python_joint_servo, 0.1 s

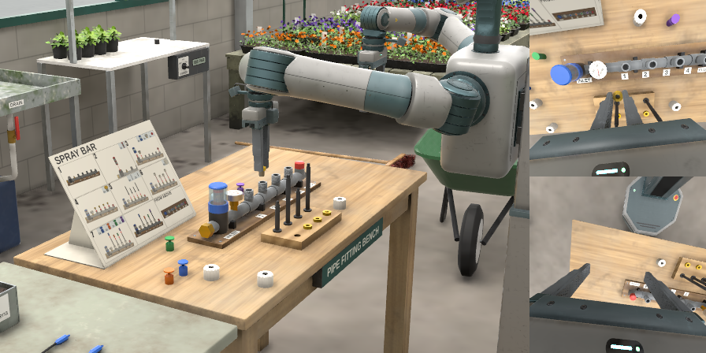R joints 107 59 -87 130 -72 97 -107, 441 -282 268, 0 0 -100, 0 100 0, 128. L joints 106 35 -108 103 102 -79 -115, 595 170 174, -2 0 -100, 0 -100 0, 23. Torso joints 689. Base. Camera -354 2110 842, 41 -86 -31, -90 -44 0
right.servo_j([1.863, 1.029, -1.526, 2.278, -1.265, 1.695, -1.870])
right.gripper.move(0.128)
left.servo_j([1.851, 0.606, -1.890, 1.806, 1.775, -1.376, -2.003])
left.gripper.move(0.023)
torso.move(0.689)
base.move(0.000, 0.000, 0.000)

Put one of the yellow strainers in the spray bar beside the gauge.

right.servo_j([1.863, 1.031, -1.525, 2.280, -1.264, 1.694, -1.870])
left.servo_j([1.776, 0.498, -1.902, 1.633, 1.739, -1.330, -2.060])
left.gripper.move(0.000)
